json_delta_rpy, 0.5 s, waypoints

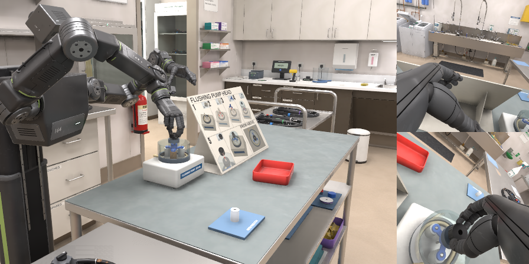R 523 3 1058, 0 0 -100, 83 -55 0, 23, tips 13 22 104, 20 57 105, 5 57 105, -8 34 50, -18 33 45. L 455 302 1200, 26 -75 -61, -96 -22 -14, 81, tips 13 10 103, 18 -89 104, 3 -89 105, -11 -90 102, -24 -88 86. Base. Camera 898 -1101 1345, -25 94 -24, 97 26 1

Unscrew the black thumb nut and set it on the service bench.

{"right": {"position": {"x": 0.1, "y": -0.6, "z": 0.3}, "rotation": {"roll": 0.2, "pitch": 0.0, "yaw": 67.9}, "grip": 0.09, "thumb": {"thumb_x": 0.0, "thumb_y": 18.0, "thumb_z": -5.0}, "index": {"index_x": -0.9, "index_y": -7.7, "index_z": -2.0}, "middle": {"middle_x": 0.1, "middle_y": -7.1, "middle_z": -2.3}, "ring": {"ring_x": 0.0, "ring_y": 1.0, "ring_z": -2.0}, "little": {"little_x": 0.0, "little_y": 1.0, "little_z": -2.0}}, "left": {"position": {"x": 1.0, "y": -0.8, "z": -0.3}, "rotation": {"roll": 0.1, "pitch": 0.1, "yaw": 0.0}}, "base": {"forward": 0.2, "left": 0.0, "turn_left": 0.0}}
